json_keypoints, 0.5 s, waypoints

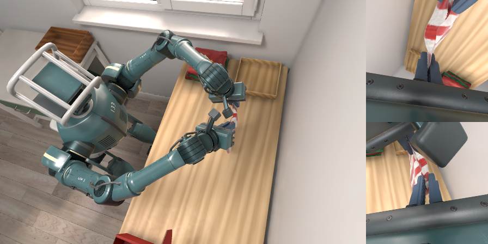R 595 131 390, 26 75 -61, 94 -6 33, 8. L 583 230 367, 28 24 -93, -92 -22 -33, 2. Base. Camera 661 -157 1045, -30 33 -89, 90 42 -14
{"right": {"points": [564.4, 41.1, 462.5, 581.8, 132.1, 384.9, 608.6, 130.4, 394.2]}, "left": {"points": [549.0, 201.7, 478.9, 572.4, 227.5, 363.5, 592.8, 232.4, 370.9]}, "base": [0.0, 0.0, 0.000]}

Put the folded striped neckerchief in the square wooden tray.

{"right": {"points": [556.3, 59.2, 462.9, 596.6, 144.1, 387.2, 619.6, 137.4, 396.2]}, "left": {"points": [577.4, 217.5, 481.4, 606.2, 240.3, 366.7, 625.7, 240.9, 373.6]}}
